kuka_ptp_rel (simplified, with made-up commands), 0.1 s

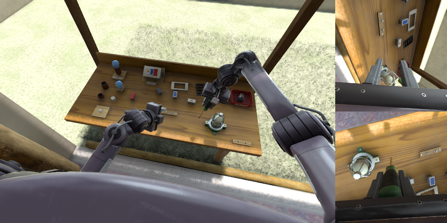R joints 59 10 -49 41 -81 -37 113, 596 -94 206, 0 14 -99, 14 98 14, 29. L joints -15 13 -11 114 -20 -48 -63, 490 114 224, 66 -28 -70, 71 -9 70, 34. Torso joints 923. Base. Head 11 57. Camera 124 14 840, 53 11 -84, 20 -98 0

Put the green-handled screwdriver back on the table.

R: PTP_REL {A1 -0.31, A2 0.78, A3 -0.33, A4 1.40, A5 0.25, A6 0.98, A7 -3.61}
R: GRIP(0.2)
L: PTP_REL {A1 0.16, A2 -1.86, A3 0.67, A4 -1.56, A5 -0.74, A6 2.35, A7 2.09}
